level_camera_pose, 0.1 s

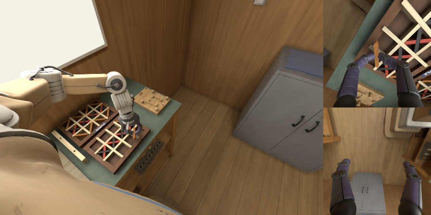R 450 347 -62, 0 100 0, -85 0 52, 126, tips 0 -74 146, 0 74 147. L -141 630 383, 4 100 0, -99 4 -11, 3, tips 0 9 145, 0 -11 146. Base. Head 31 49. Camera 690, 0 75 66, 100 0 0
R612587235500600500415500552126t500500500i500500500 L465657346504600500401504489003t500500500i500500500 B500500500 E500500

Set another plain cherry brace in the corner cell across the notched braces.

L468658352505600501402505482000t500473482i500540471
